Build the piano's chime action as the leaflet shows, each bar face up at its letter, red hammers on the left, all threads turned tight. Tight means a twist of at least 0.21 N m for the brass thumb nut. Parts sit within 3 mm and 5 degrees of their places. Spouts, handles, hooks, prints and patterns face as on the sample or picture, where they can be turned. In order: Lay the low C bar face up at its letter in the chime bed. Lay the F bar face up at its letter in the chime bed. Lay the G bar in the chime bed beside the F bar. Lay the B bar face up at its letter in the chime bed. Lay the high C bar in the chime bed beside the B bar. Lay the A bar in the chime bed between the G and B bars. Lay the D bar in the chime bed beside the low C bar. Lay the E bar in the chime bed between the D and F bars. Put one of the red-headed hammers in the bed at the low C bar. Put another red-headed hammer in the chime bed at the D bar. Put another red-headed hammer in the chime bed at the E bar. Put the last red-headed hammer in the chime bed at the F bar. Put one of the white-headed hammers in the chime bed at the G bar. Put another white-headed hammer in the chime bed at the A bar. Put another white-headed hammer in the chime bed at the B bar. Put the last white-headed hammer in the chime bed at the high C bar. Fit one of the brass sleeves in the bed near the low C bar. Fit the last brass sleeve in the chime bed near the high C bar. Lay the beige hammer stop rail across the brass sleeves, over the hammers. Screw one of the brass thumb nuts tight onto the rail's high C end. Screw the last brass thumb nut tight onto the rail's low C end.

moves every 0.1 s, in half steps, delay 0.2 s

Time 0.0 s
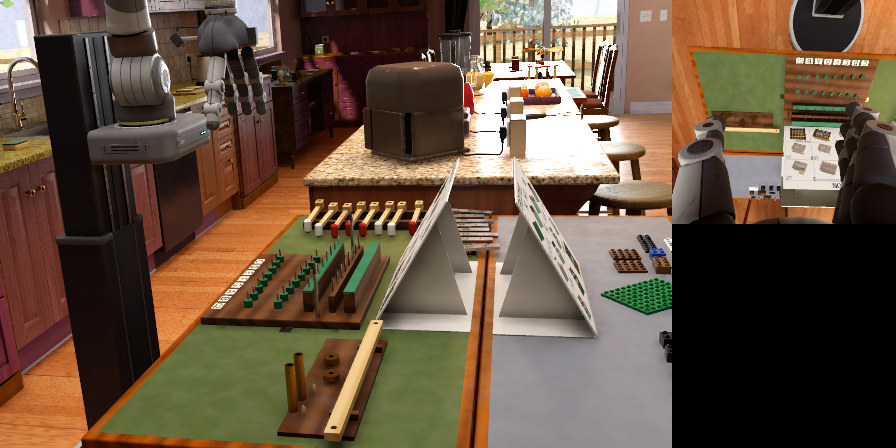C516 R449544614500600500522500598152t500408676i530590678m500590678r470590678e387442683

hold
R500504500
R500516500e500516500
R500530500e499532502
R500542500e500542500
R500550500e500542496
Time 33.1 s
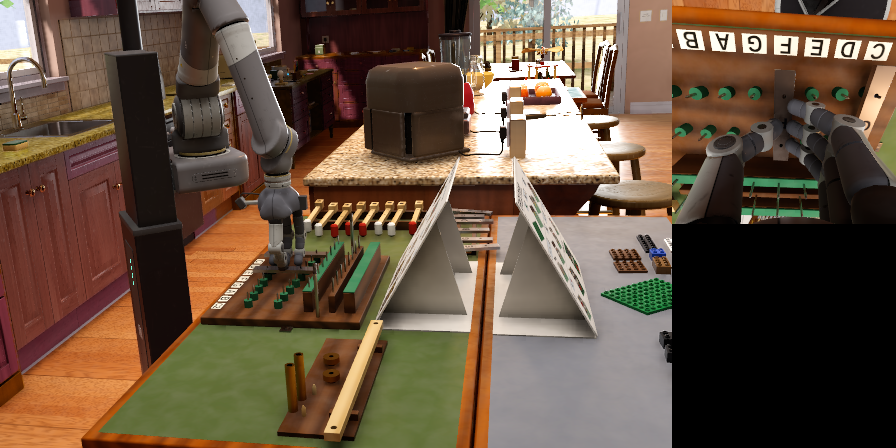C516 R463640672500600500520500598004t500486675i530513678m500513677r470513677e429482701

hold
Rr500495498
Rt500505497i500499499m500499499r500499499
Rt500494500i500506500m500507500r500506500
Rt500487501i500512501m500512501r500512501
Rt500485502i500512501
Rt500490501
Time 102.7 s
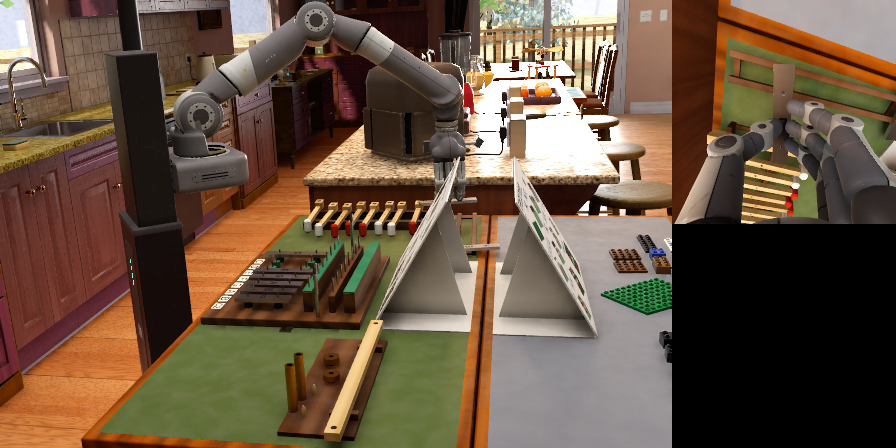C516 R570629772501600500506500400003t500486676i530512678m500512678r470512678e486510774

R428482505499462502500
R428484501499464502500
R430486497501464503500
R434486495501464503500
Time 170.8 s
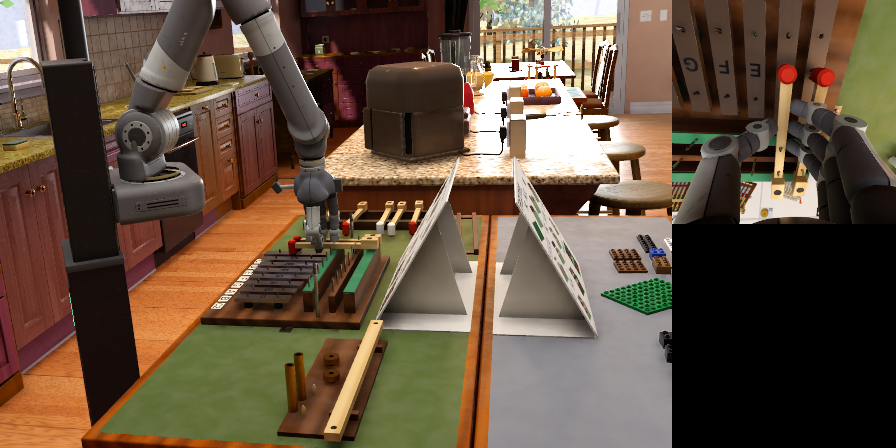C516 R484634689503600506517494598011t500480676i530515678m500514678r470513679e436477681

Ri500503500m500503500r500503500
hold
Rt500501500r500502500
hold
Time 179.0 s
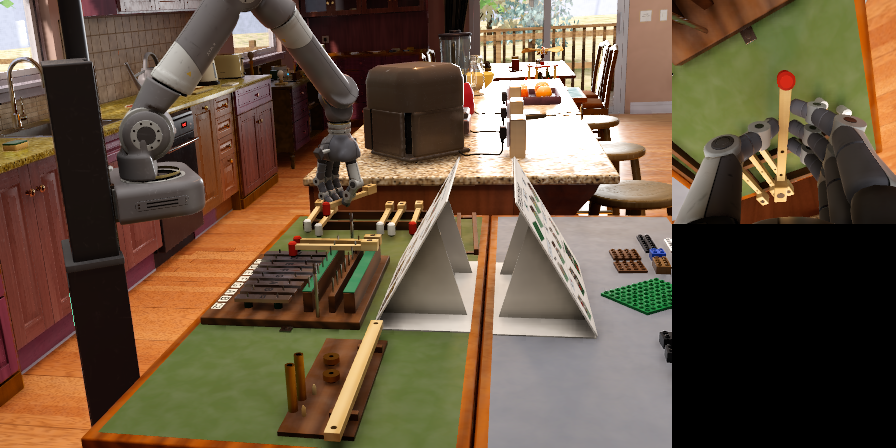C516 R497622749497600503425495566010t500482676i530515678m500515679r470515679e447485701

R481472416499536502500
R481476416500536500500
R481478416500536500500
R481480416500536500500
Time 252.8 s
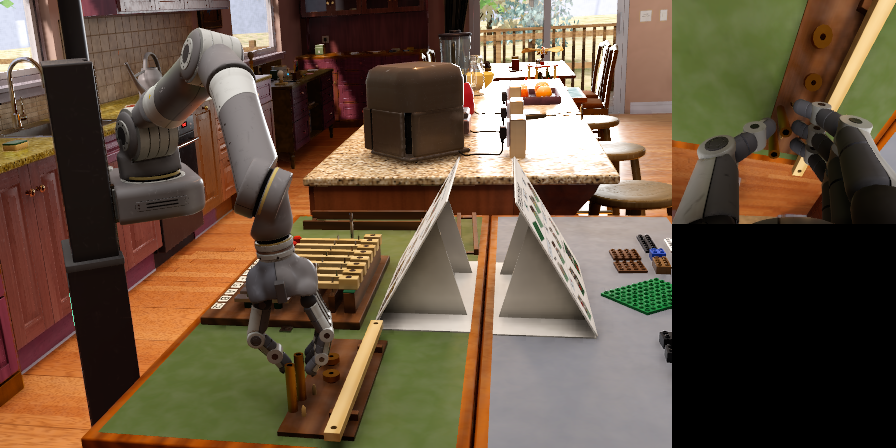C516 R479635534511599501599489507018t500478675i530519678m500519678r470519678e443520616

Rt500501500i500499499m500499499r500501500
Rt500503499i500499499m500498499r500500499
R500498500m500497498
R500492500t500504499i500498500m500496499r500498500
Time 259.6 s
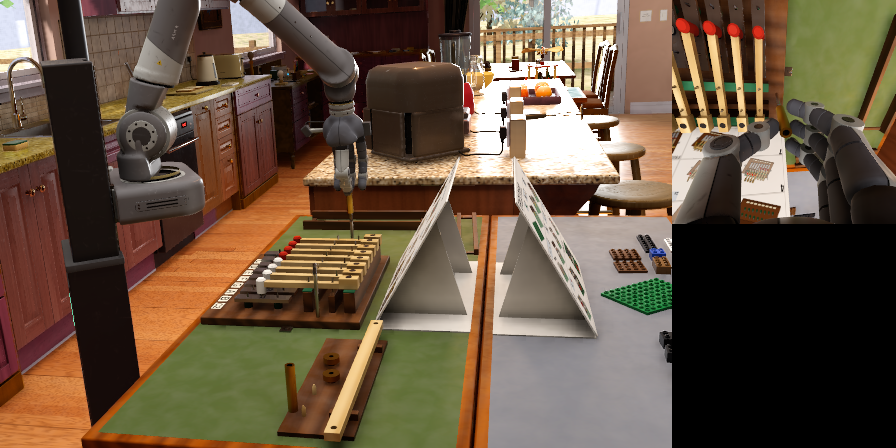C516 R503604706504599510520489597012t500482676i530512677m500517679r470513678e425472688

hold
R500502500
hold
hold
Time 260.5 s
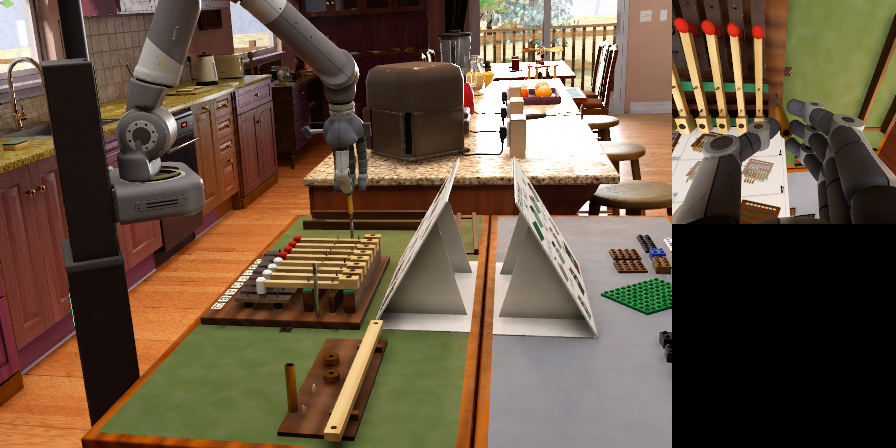C516 R503604707503599510520489597012t500482676i530512677m500517679r470513678e425472688

R500494500
hold
hold
R498498499
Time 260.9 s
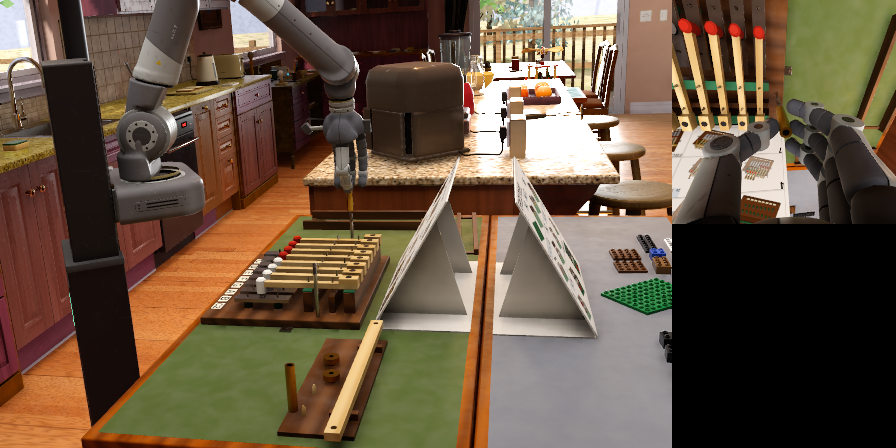C516 R503602706504599510520489597012t500482676i530512677m500516679r470513678e424472688

hold
hold
R500500500
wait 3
R499500497503500499500
R499504497
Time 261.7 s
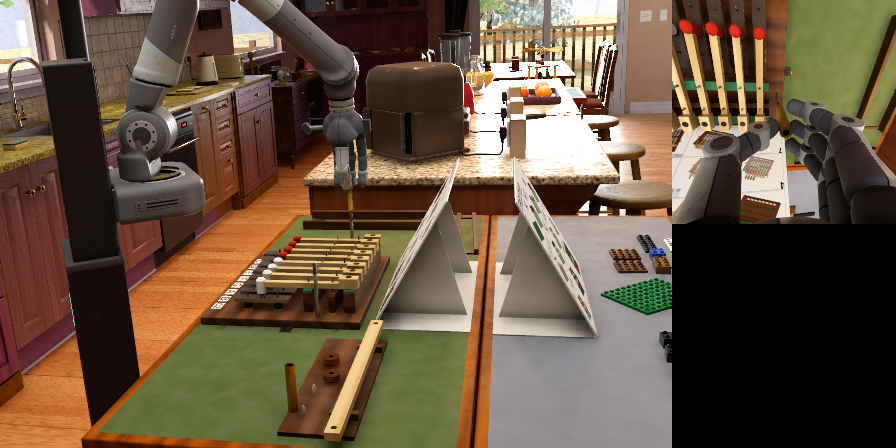C516 R503602706504599510520489597012t500482676i530512677m500516679r470513678e424472688

R501506498
R502508501
R501508503
R499508502
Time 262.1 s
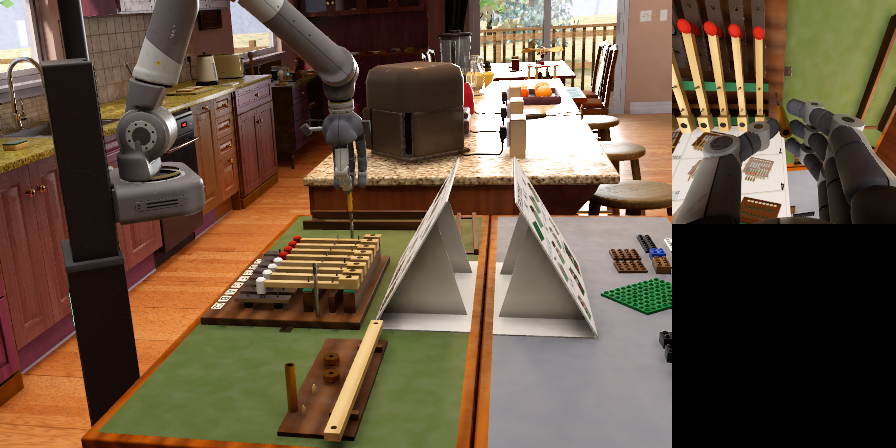C516 R503603706504599512520488597012t500482676i530512677m500516679r470513678e425472688

R500508500
R500508500
hold
hold
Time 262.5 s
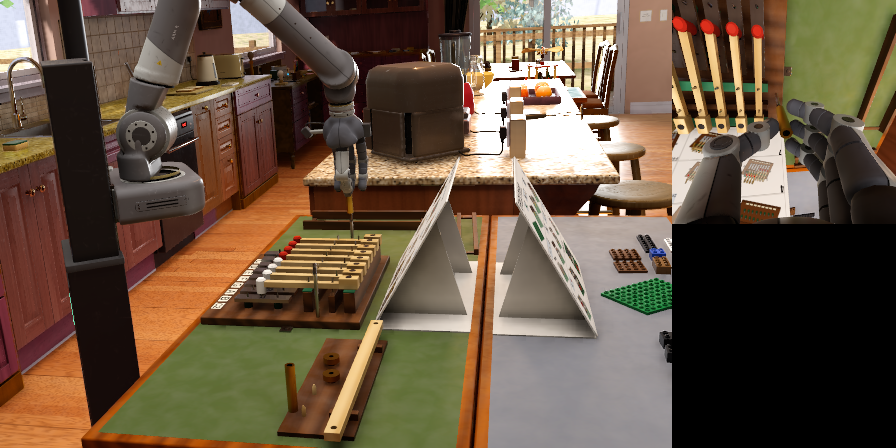C516 R503604706504599512520488597011t500482676i530512677m500516679r470513678e426472688

hold
hold
R501510498
R501520498
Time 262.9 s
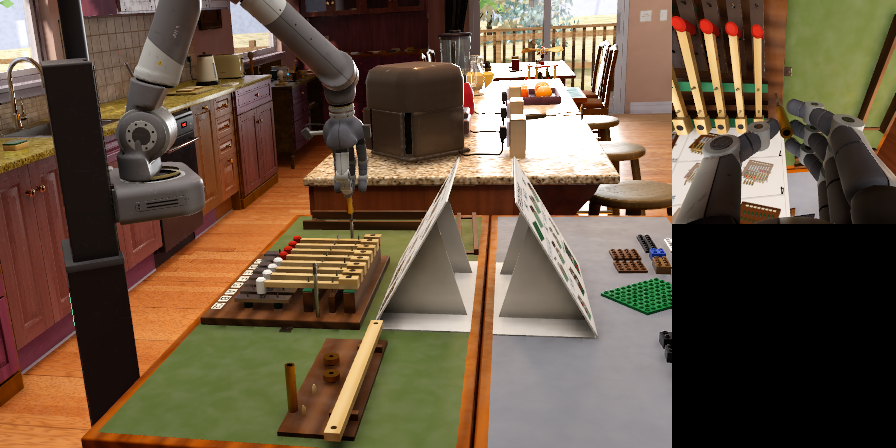C516 R503605706504599512520488597011t500482676i530512677m500516679r470513678e426472688

R503528499
R501532498t500499501i500503501m500503501r500501501
R501544498m500504501
R498558499
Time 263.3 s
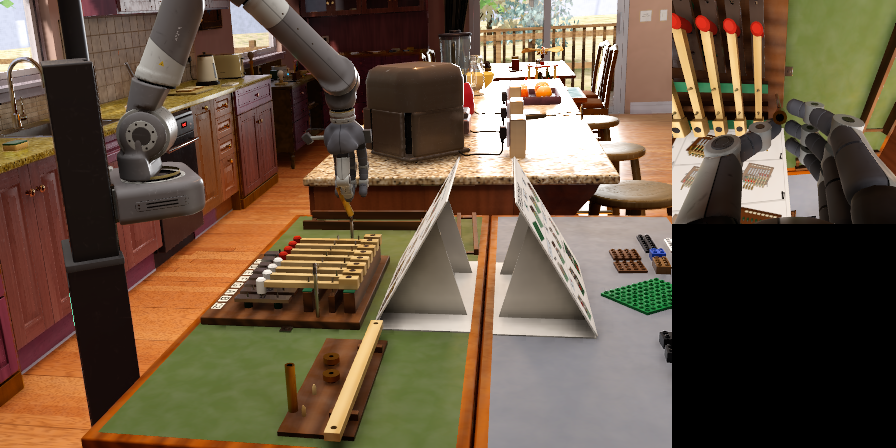C516 R504610706504599512520488597003t500485675i530512678m500511677r470513678e430474688

R497570501i500501500m500501500
R496572503e548526509
R499560502m500498500
R499544502t500502500m500497499
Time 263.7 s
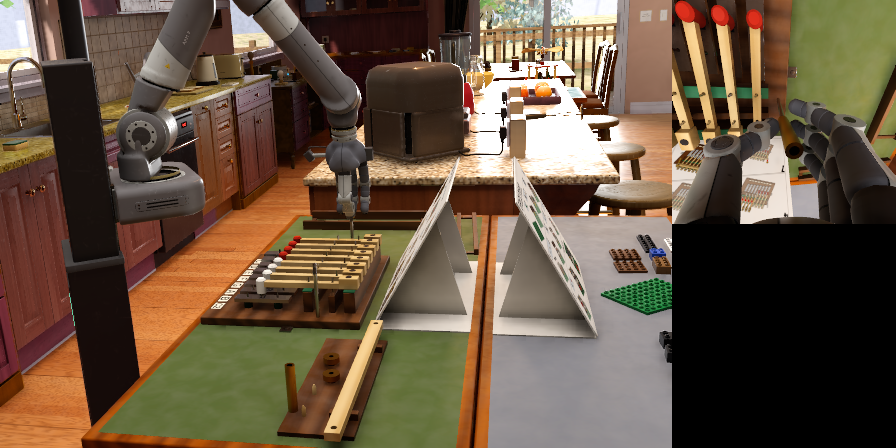C516 R504621706504599512520488597012t500482676i530515678m500517679r470514678e437477688

R499530502m500496499
R500520500t500503499
R500510500t500504499m500495499
Rt500504498m500495498
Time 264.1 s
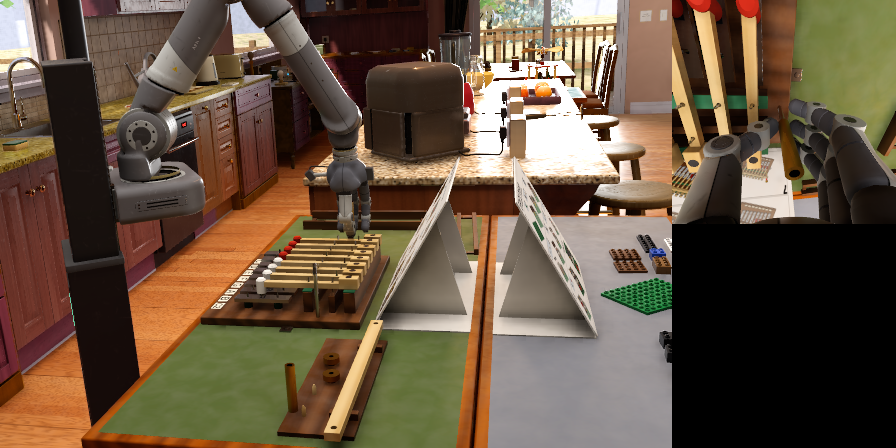C516 R503632706504599512520488597013t500481677i530515678m500517679r470514678e445483689

R498500499t500505498
Rm500494498
Rm500494498
Rt500505498m500493497
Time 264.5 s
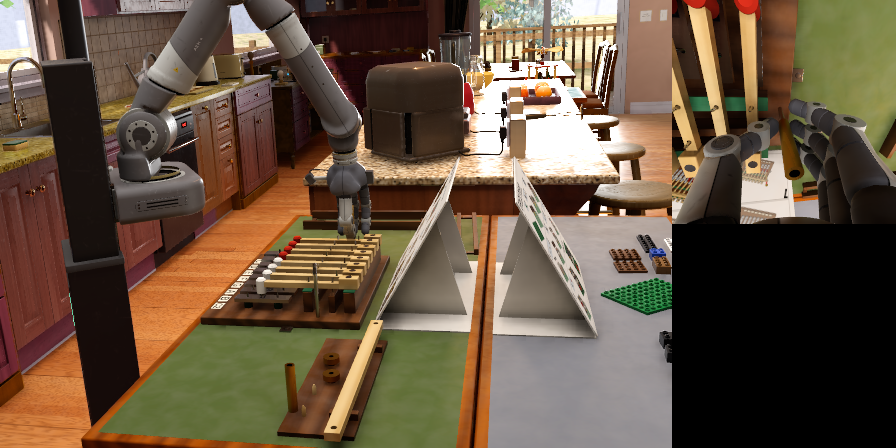C516 R503633706504599512520488597012t500482676i530515678m500517679r470514678e445483689

hold
Rm500492497
Rt500506498
hold
Rm500491497
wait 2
Rt500507498m500490497
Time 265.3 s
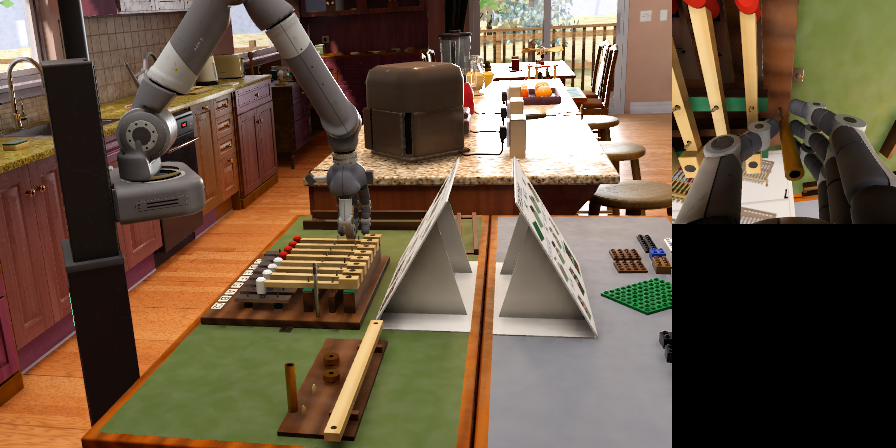C516 R504633706504599512520488597011t500482676i530515678m500516679r470514678e445483689

Rt500507497m500490496
Rm500489496
Rt500507497
hold
Rt500508497m500488496
hold
R498498499m500488495
R499498497m500487495
R499496497
R499496497
R497498496t500509497m500486495
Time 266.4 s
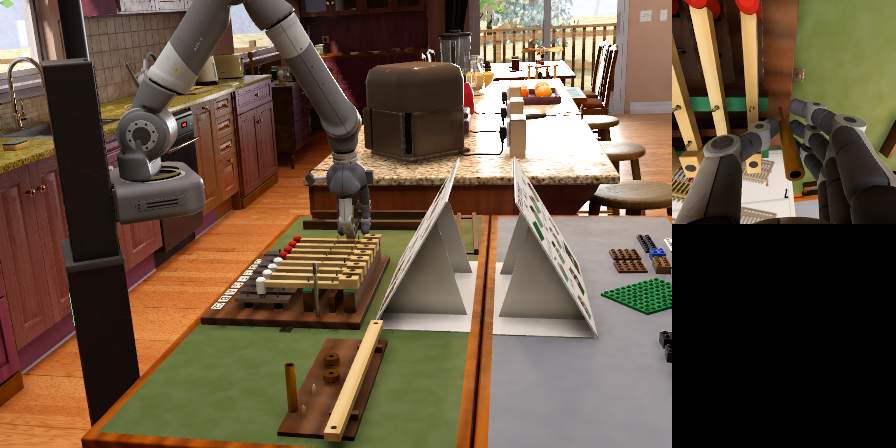C516 R503633706504599512520488597011t500482676i530515678m500516679r470514678e445483688

hold
Rm500485494
hold
Rt500505498i500499500m500490496r500499500
R500498500i500498499m500493498r500497499
R501498503t500508497i500496498r500495498
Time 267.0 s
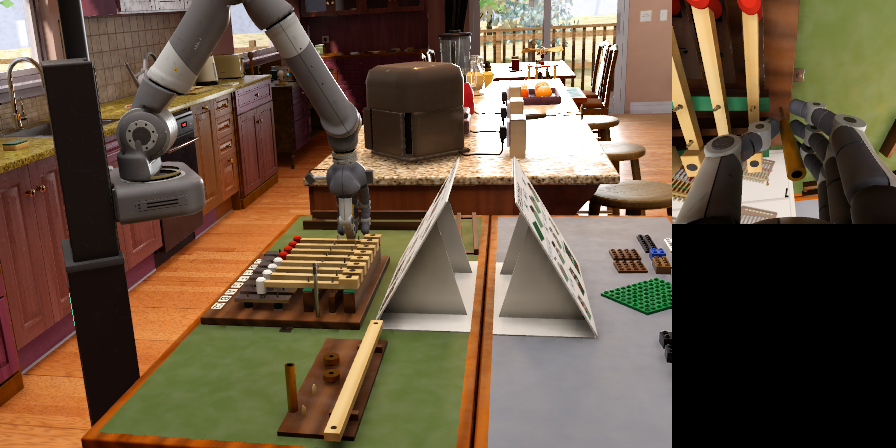C516 R503632705504599512520488597011t500483676i530515678m500517679r470514678e445482688

Rt500510496i500495498m500492497r500495498
hold
R499494502m500491497
R499488502
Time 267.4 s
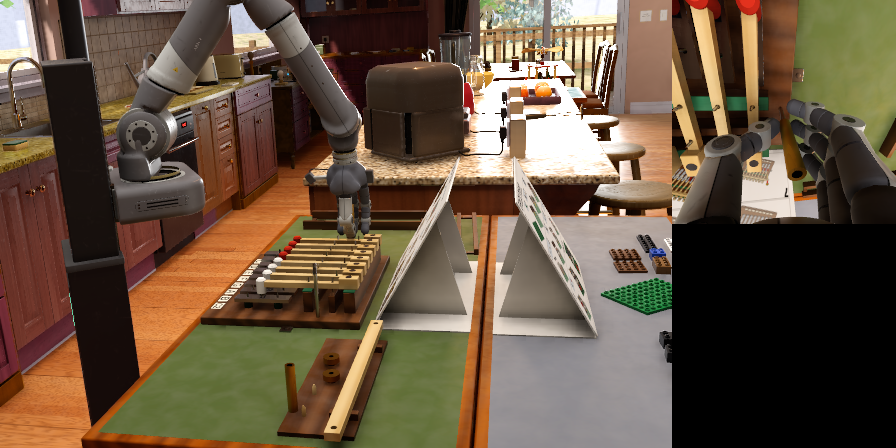C516 R504632706504599512520488597011t500483676i530511677m500518679r470510677e445482688

R499476502
R499468502
R499462502
R501460503
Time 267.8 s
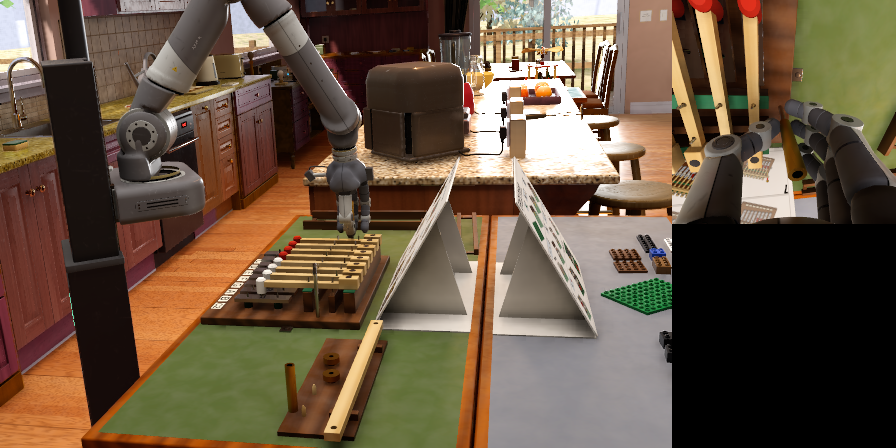C516 R504630706504599512520488597011t500484676i530509676m500518679r470509676e443481688

R499460502
R499460502
R501462503
R499466502
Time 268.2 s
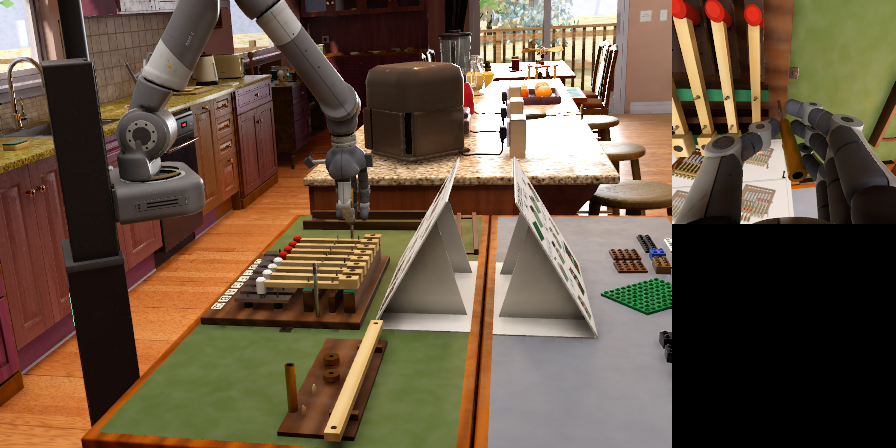C516 R503621706504599512520488597011t500484676i530509676m500518679r470509676e437478688

R500474500
R501484498
Rm500489496
R500498500
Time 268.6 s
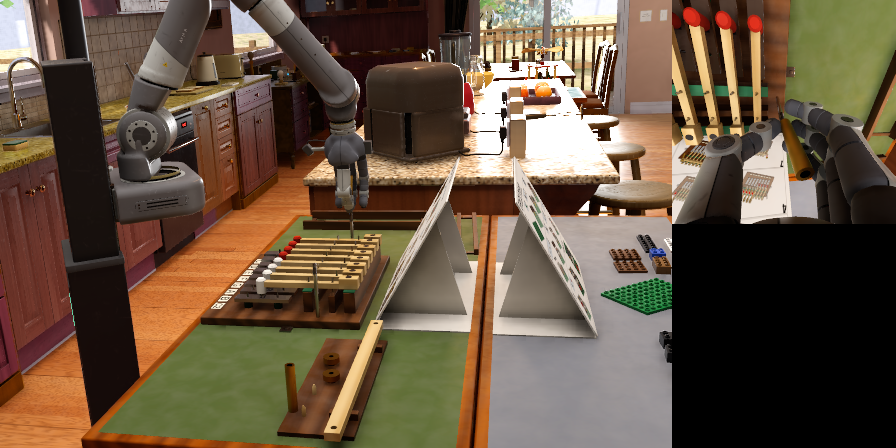C516 R503614706504599512520488597011t500485675i530509676m500519680r470509676e432475688

hold
hold
hold
R500492500
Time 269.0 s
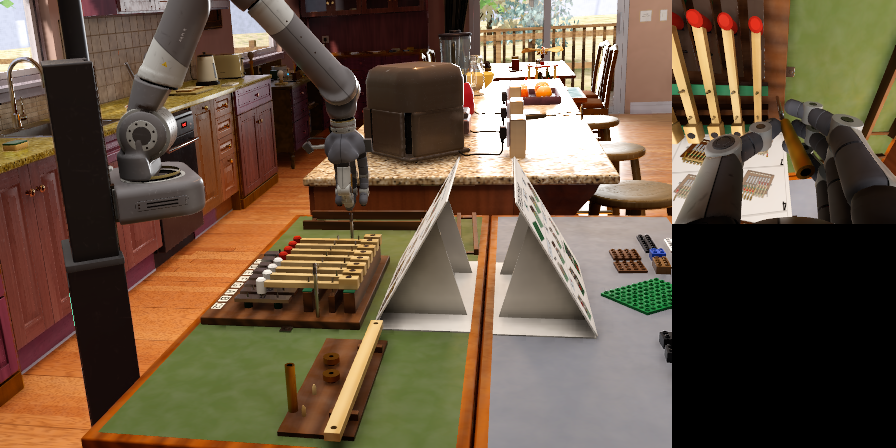C516 R503613706504599512520488597011t500485675i530509676m500519680r470509676e432475688

R502486505
R504482521
R506484538502500501500
R509494558
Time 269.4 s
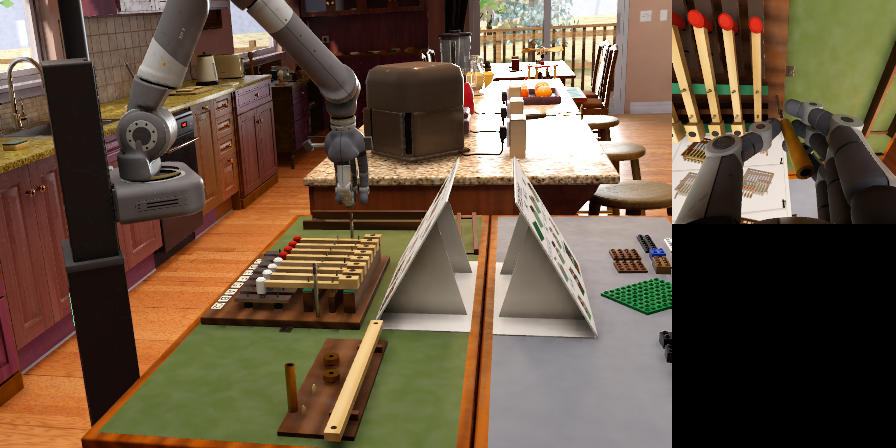C516 R504612706504599512520488597011t500485675i530509676m500519680r470509676e431474688

R513506571503500499500
R513516579
R514522581503500499500
R514526581503500499500
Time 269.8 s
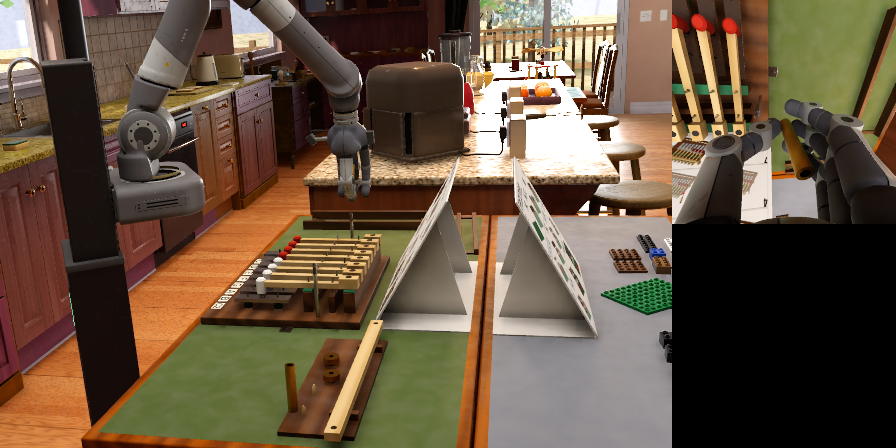C516 R506611718504599513520487597011t500485675i530509676m500519680r470509676e432475692

R515530580504500497500
R513532579505500498500
R512532576
R512532576503500499500
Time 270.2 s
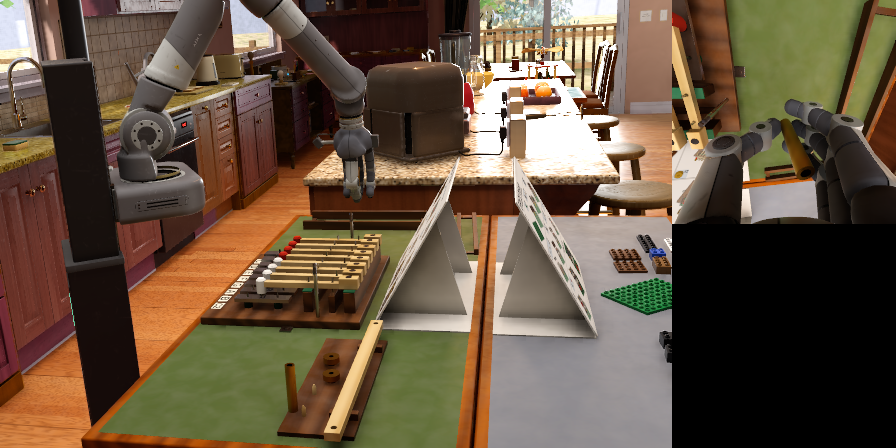C516 R509617736504599514520485597011t500485675i530509676m500519680r470509676e440480699

R514536577504500497500
R515538575
R514538572503500499500
R513538571503500499500
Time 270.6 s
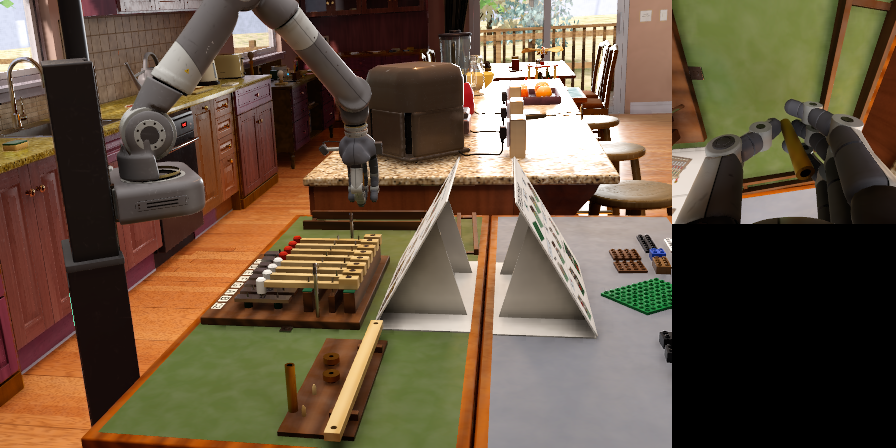C516 R512624753504599516520483596011t500485675i530509676m500519680r470509676e447487707

R512540569504500497500
R510538560504500497500
R508534551t500507497m500488495
R506530538503500499500e511528529
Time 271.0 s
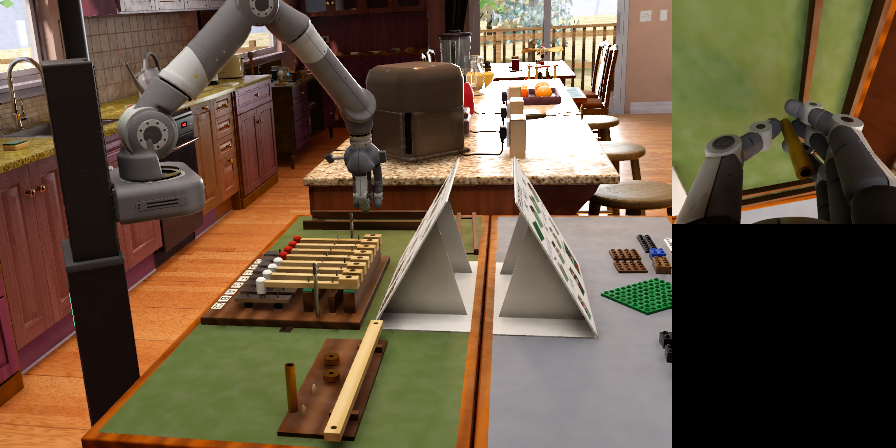C516 R515634771505598518520481596011t500485675i530509676m500519680r470509676e455498719

R505526528
R503518515
R502510505
R499504502
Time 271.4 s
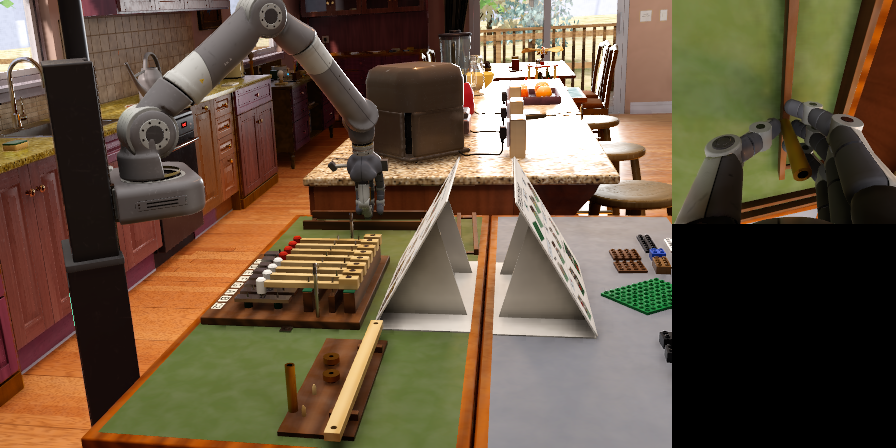C516 R516640778505598519520481596011t500484675i530509676m500518679r470509676e456503724

hold
R500500500
hold
hold
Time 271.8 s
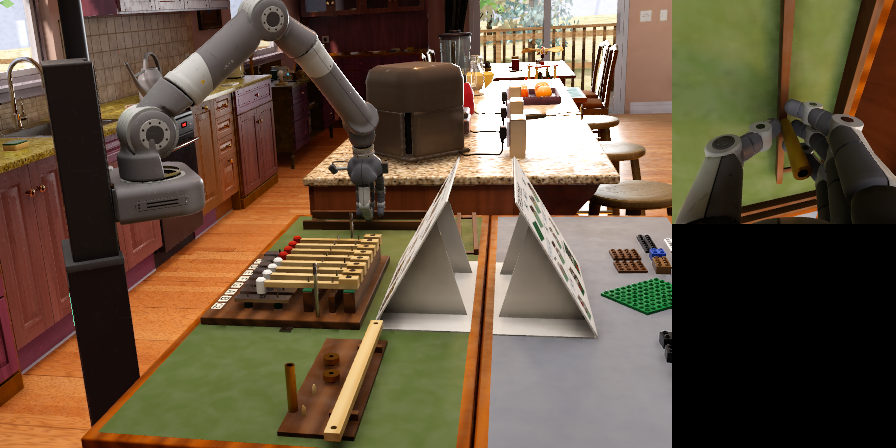C516 R516642779505598519520480596011t500484675i530509676m500518679r470509676e457504724

hold
R500502500499500502500
R500506500496500503500
R501510503494500503500
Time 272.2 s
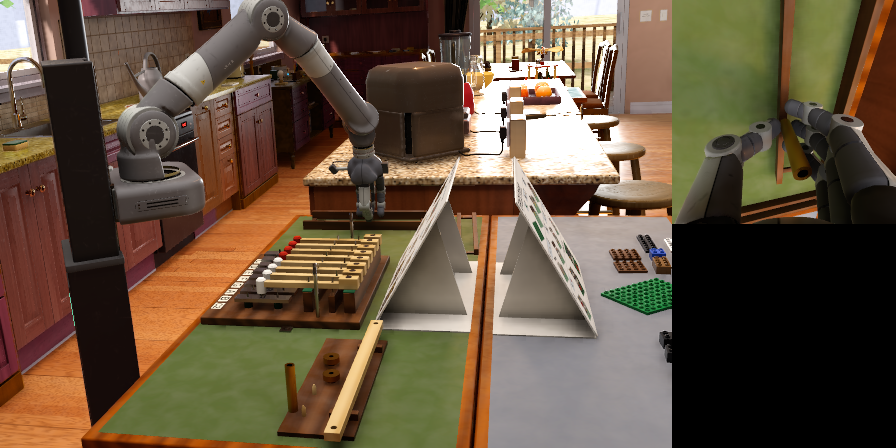C516 R516642779505598519520480596011t500484675i530509676m500518679r470509676e457504724

R501510503493500505500
R500510500
R500508500
hold
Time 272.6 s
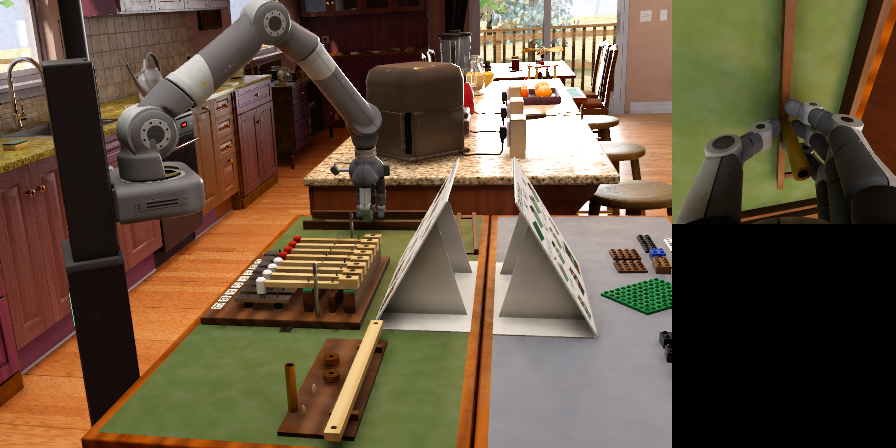C516 R517644780502599515521485597011t500484675i530509676m500518679r470508676e458507727

hold
Ri500503500r500503500
R499506497499500502500
Ri500504500
Ri500504501r500503500
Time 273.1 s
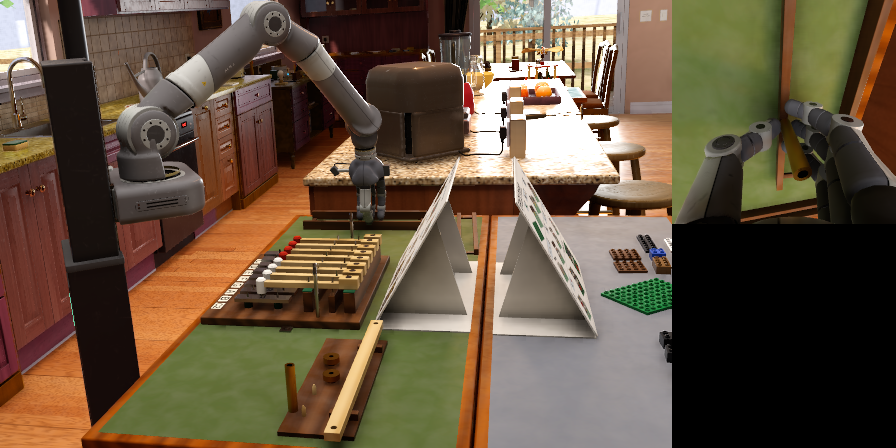C516 R517644780502599515520485597011t500484675i530510676m500518679r470508675e458507728

Ri500505501
Ri500505501r500504501
hold
hold
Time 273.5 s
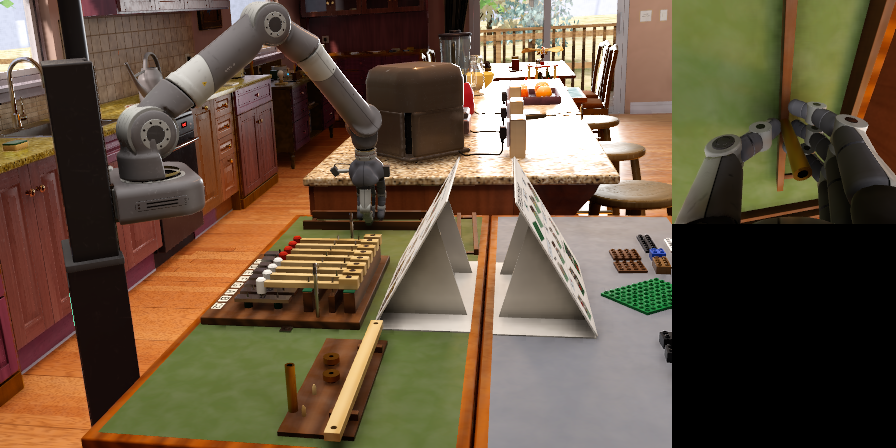C516 R516645779502599515520485597011t500484675i530515677m500518679r470510674e458507728

R499502502
hold
hold
hold
R500502500t500504498i500502500m500494498
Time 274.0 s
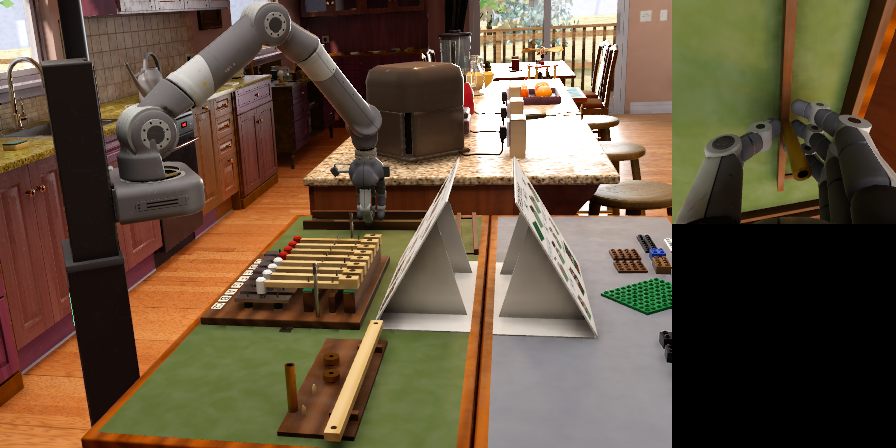C516 R516645780502599515520485597011t500484675i530518677m500518679r470510674e458507728

Rt500499500i500499500m500499500r500499500
Rt500498500i500501500m500501500r500502500
Rt500497500i500503500m500503500r500503500
Rt500497500i500505500m500504500r500505501
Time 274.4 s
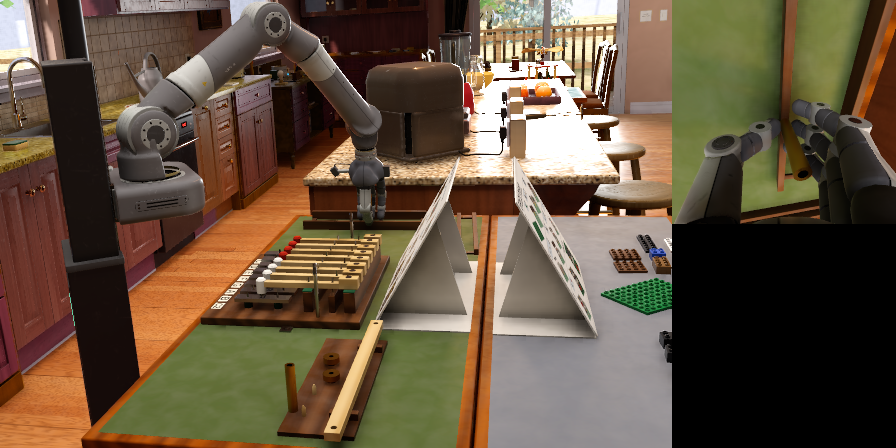C516 R516645780502599515520485597013t500483676i530518677m500519679r470510674e458507728

R501500498t500493500i500505500m500505499r500509502
Ri500502500m500503499r500513504
Ri500500501m500501499
Rr500504502
